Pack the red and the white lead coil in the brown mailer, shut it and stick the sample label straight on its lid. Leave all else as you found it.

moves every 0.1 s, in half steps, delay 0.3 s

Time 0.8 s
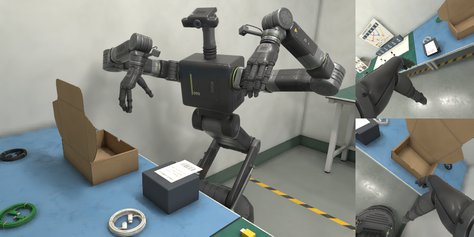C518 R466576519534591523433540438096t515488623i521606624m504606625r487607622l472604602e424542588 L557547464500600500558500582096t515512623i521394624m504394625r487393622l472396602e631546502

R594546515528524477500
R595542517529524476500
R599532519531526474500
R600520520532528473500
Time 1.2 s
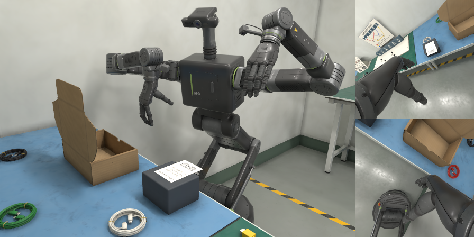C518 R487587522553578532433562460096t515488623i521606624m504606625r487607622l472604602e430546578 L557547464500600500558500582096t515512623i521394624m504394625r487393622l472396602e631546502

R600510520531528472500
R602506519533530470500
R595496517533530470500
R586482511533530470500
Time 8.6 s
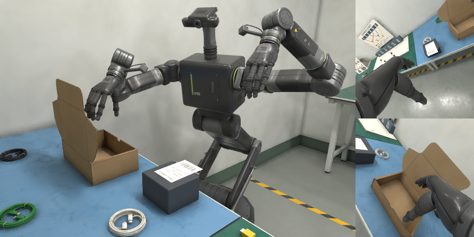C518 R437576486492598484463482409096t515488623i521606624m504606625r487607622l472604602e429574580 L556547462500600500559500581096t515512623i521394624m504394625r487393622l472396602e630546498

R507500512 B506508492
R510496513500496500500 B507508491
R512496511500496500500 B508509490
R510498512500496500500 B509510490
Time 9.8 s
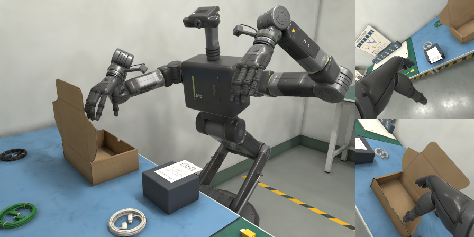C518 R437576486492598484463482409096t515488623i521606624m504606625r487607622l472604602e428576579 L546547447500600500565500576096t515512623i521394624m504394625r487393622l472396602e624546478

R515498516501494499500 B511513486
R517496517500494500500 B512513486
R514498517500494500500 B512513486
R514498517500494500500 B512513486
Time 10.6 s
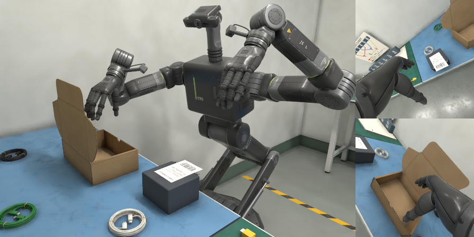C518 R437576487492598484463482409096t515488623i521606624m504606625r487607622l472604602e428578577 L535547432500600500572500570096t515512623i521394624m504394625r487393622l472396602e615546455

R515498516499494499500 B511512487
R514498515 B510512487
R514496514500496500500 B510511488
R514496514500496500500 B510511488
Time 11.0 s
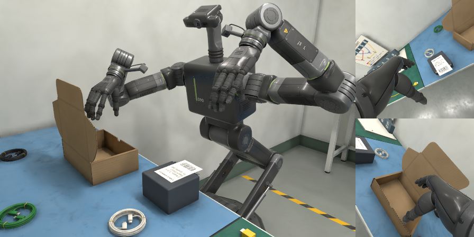C518 R437576487492598483463482409096t515488623i521606624m504606625r487607622l472604602e428580576 L529547426500600500574500567096t515512623i521394624m504394625r487393622l472396602e610546446

R511498515500494500500 B510511488
R511500512 B509510489
R513498513500496500500 B508510490
R511498511501496498500 B507509491
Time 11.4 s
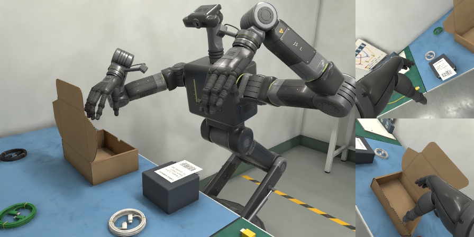C518 R437576487492598483463482409096t515488623i521606624m504606625r487607622l472604602e428580576 L524547420500600500577500564096t515512623i521394624m504394625r487393622l472396602e605546437

R510496513500496500500 B507508491
R509498512500496500500 B507508492
R507500510 B506507493
R507498508500498500500 B506506494
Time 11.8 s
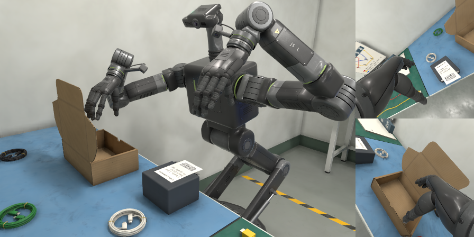C518 R437575487492598484463482409096t515488623i521606624m504606625r487607622l472604602e428581575 L520547416500600500579500562096t515512623i521394624m504394625r487393622l472396602e602546431

R507496507500498500500 B505505494
R506498509500498500500 B504505495
R505498506500498500500 B503504496
R504498505 B503503497
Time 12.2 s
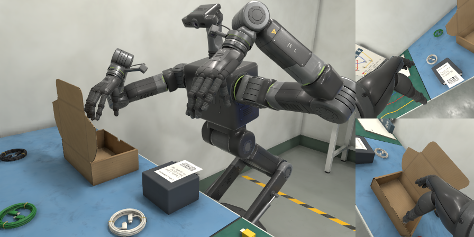C518 R437575487492598484463482409096t515488623i521606624m504606625r487607622l472604602e428581575 L516547413500600500580500560096t515512623i521394624m504394625r487393622l472396602e599546426

R502498504 B502502498
R501498506 B501501499
hold
hold
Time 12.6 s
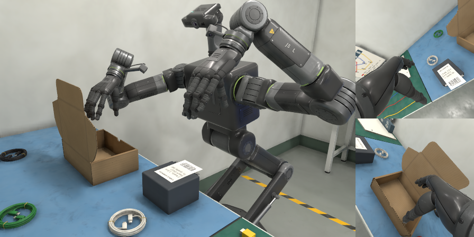C518 R437576486492598484463482409096t515488623i521606624m504606625r487607622l472604602e428581575 L515547412500600500580500560096t515512623i521394624m504394625r487393622l472396602e597546424

hold
hold
R475516529508496496500 L473528493500510500500
R451534556517490493500 L448556483500522500500
R436540570520486492500 L435570481500526500500
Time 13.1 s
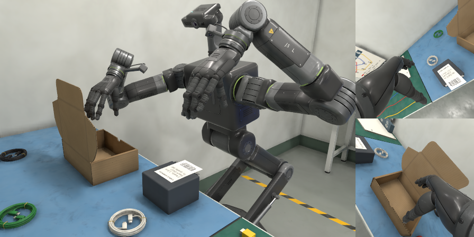C518 R437575487492598484462482409096t515488623i521606624m504606625r487607622l472604602e428581575 L515547412500600500580500559096t515512623i521394624m504394625r487393622l472396602e597546424

R437534573517480493500 L435570481499526502500
R438520574512476496500 L436570480499526502500
R440510572508470499500 L439570479499524502500
R443502568504466498500 L439568479499522502500
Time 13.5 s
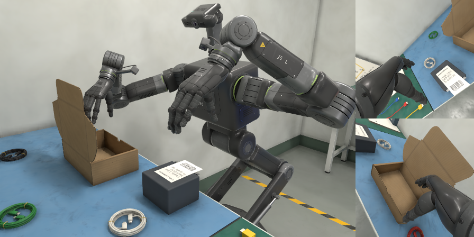C518 R427582498498600495469494405096t515488623i521606624m504606625r487607622l472604602e427583587 L504559408500600501588499547096t515512623i521394624m504394625r487393622l472396602e593549422

R445504564501466498500 L437570478499520502500e458512490
R448524564500470500500 L436570480500518500500
R450546560500474500500 L436570480497516500500
R459570552500480500500 L436570480497514500500
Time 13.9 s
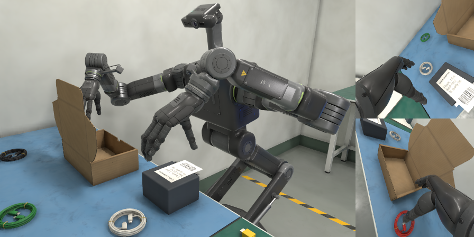C518 R416585511500600500488500401096t515488623i521606624m504606625r487607622l472604602e427583597 L493572404500600500594500533096t515512623i521394624m504394625r487393622l472396602e588552420

R471576538502488501500 L437568478499514502500
R484554523 L436572477499514502500
L442566479499512502500
L465540488
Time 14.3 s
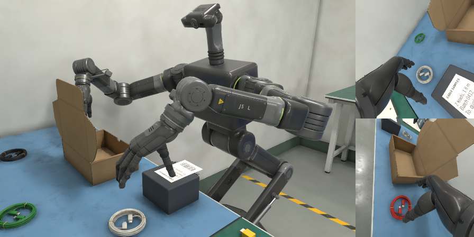C518 R405596524500600500509500400096t515488623i521606624m504606625r487607622l472604602e430587608 L477589399501600500598499520096t515512623i521394624m504394625r487393622l472396602e574557419

hold
L502496501
hold
hold
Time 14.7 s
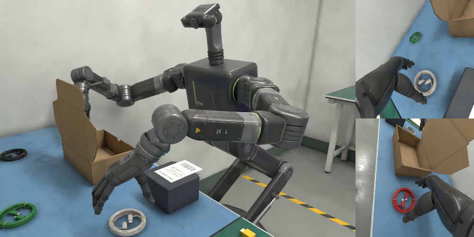C518 R403601526500600500510500400096t515488623i521606624m504606625r487607622l472604602e431588609 L467601395500600500599500513096t515512623i521394624m504394625r487393622l472396602e565561419

hold
hold
L502496501
hold
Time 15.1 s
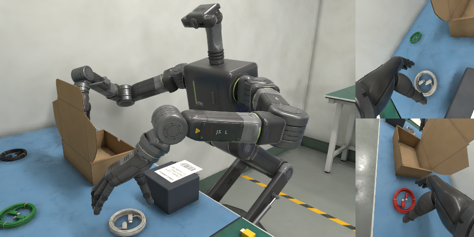C518 R404601526500600500509500400096t515488623i521606624m504606625r487607622l472604602e431588609 L467601395500600500599500513096t515512623i521394624m504394625r487393622l472396602e566561419

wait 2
R505530503 L505530503
R507560505 L508560506e507518500
R507566505 L507566505
R503546502 L502544504
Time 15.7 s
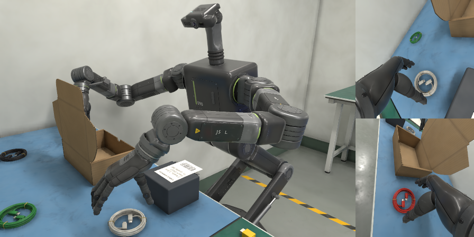C518 R404601526500600500509500400096t515488623i521606624m504606625r487607622l472604602e431588609 L467601395500600500599500513096t515512623i521394624m504394625r487393622l472396602e566561419

R502524501 L500524503
R502506501 L502506501
R502502501500500500500
hold
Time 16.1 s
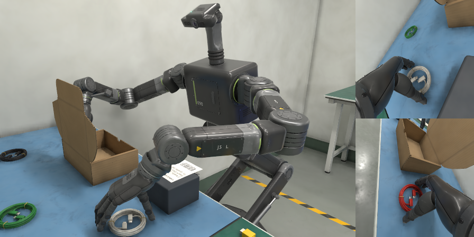C518 R404613526500600500510500400096t515488623i521606624m504606625r487607622l472604602e434593612 L468613396500600500599500513096t515512623i521394624m504394625r487393622l472396602e567565419

Rt500502501i500498501m500497500r500497500l500498501 Lt500498501i500502501m500503500r500503500l500502501
R502500501t500508501i500492501m500491500r500492500l500494503 L500498503t500492501i500508501m500509500r500508500l500506503
R503498502t500511501i500489501m500487500r500488500l500492504 Lt500489501i500511501m500512500r500512500l500508504
Rt500507501i500495500m500487501r500490500 Lt500493500i500505500m500512500r500510500
Rt500500501i500501500m500494501r500495500l500495502 Lt500501500i500499500m500506500r500505500l500505502
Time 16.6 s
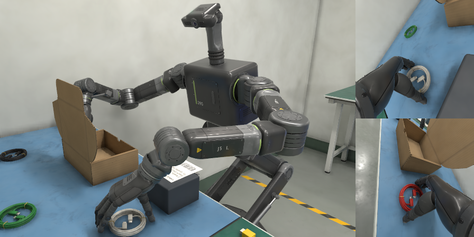C518 R404613526500600499510499400096t515491624i521602625m504605625r488603622l472602604e434593613 L468613396500600500599500513096t515509624i521398625m504396625r488397622l472399604e567565419

Rt500504501i500497501m500499501r500496500l501496502 Lt500497501i500502501m500501501r500504500l501504502
Rt500513501i500493501m500497500 Lt500489502i500506501m500502501
Rt500519501i500490501m500495500 Lt500481502i500509501m500504501
R502494501t500520501i499489501m500493500r500497500 L500492503t500478501i500511501m500506500
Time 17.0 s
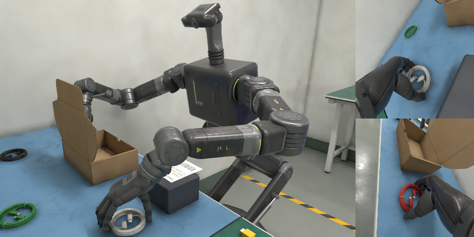C518 R405613526500600500510500400089t515494625i521599625m504598625r488593622l472595607e434593613 L468613396500600500599500513089t515506624i521402625m504403625r488407622l472405607e567565419

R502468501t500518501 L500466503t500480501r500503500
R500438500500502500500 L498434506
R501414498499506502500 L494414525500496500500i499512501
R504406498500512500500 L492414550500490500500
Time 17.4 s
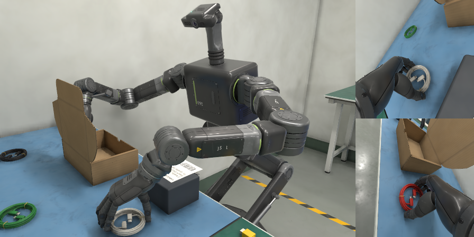C518 R405613526500600500510500400084t515498625i521597625m504597625r487592621l473593608e434593613 L468613396500600500599500513084t515502625i521403625m504403625r487408622l473407608e567565419

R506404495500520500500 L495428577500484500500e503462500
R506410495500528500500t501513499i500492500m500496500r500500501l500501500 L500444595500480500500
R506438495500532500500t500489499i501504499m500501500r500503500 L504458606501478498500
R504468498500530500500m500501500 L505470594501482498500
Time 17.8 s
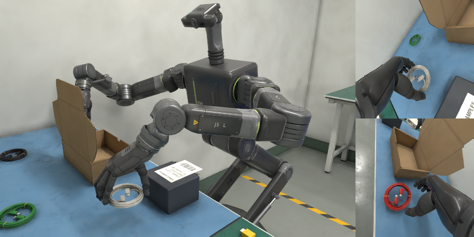C518 R405593526500600500501500400061t515513626i520588626m504591625r487590622l473593608e430585609 L467595405500600500598500520084t516502625i521403625m504403625r487408621l473407608e568558419

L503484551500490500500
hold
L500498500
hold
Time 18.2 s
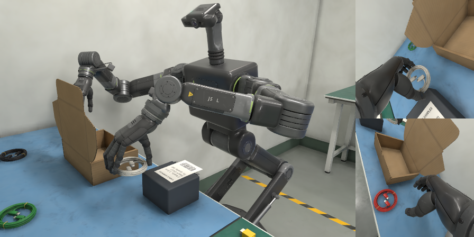C518 R406584525500600500482500402073t515504625i521591625m504591625r487592622l473592608e428582608 L467588423500600499595500532084t516502625i521403625m504403625r487408621l473407608e568554419

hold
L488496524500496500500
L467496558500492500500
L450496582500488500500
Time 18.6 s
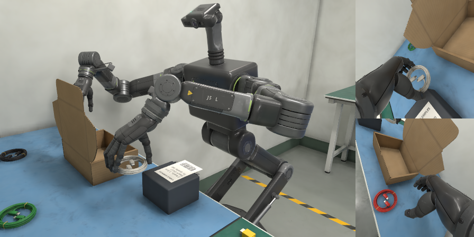C518 R406585525500600500482500402074t515502625i521591625m504591625r487592622l473592608e428582608 L467589423500600500595500532084t516502625i521403625m504403625r487408621l473407608e567554419

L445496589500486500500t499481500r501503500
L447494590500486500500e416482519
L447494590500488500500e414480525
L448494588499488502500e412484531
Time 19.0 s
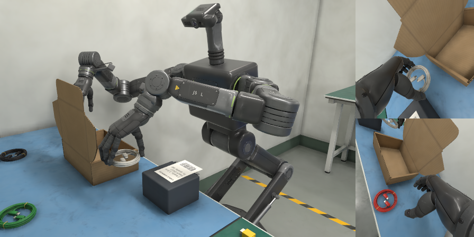C518 R406585525500600500482500402074t515502625i521591625m504591625r487592622l473592608e428582608 L458588437500600500592500540084t515502625i521403625m504403625r487409621l473407608e555553420

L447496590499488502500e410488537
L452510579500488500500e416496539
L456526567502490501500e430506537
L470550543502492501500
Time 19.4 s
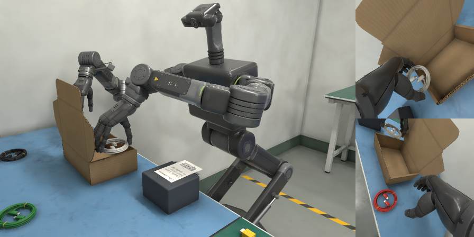C518 R406585525500600500482500402074t515502625i521591625m504591625r487592622l473592608e428582608 L447588456500600499588500548084t515502624i521403625m504403625r488409621l473407608e537549427

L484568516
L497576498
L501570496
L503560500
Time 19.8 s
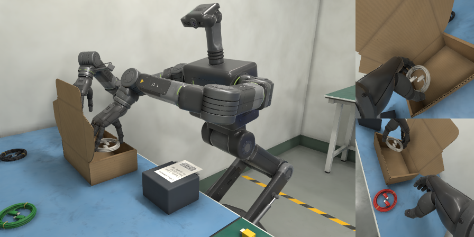C518 R405585525500600500482500402074t515502625i521591625m504591625r487592622l473592608e428582608 L440598466500600500585500553084t515502624i521403625m504403625r488409621l473407608e526553432

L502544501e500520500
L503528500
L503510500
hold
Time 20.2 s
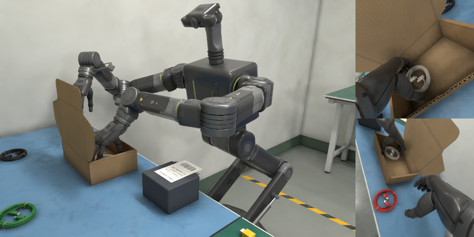C518 R406585525500600500482500402074t515502625i521591625m504591625r487592622l473592608e428582608 L439611465500600500585500553084t515502624i521403625m504403625r488409621l473407608e526560432

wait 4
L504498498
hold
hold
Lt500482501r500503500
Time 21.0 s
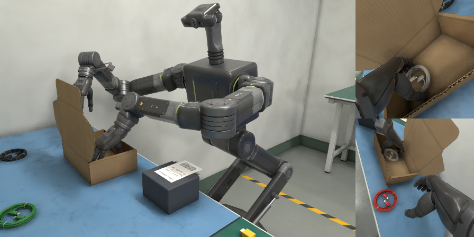C518 R406585525500600500482500402074t515502625i521591625m504591625r487592622l473592608e428582608 L439612465500600500585500553084t515502624i521403625m504403625r488409621l473407608e526560432

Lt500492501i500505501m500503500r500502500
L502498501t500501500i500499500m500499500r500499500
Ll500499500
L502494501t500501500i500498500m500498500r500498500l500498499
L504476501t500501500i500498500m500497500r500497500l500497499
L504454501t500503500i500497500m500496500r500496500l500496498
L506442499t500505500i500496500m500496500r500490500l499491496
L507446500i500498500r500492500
